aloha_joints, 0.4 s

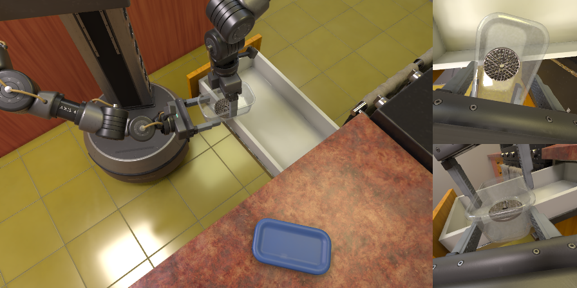R joints 55 -18 -106 53 2 25 -121, 379 358 826, -22 97 -14, 97 22 0, 77. L joints 101 68 -119 134 -71 -18 75, 369 405 855, 14 2 -99, 97 21 14, 89. Torso joints 708. Camera 863 305 1594, -44 6 -90, 15 99 -1
[1.755, 1.185, -2.077, 2.343, -1.239, -0.313, 1.317, 0.81, 0.955, -0.309, -1.856, 0.927, 0.039, 0.444, -2.116, 0.70, 0.708]

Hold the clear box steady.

[1.750, 1.187, -2.079, 2.345, -1.236, -0.330, 1.315, 1.00, 0.955, -0.308, -1.857, 0.929, 0.041, 0.444, -2.119, 0.63, 0.708]
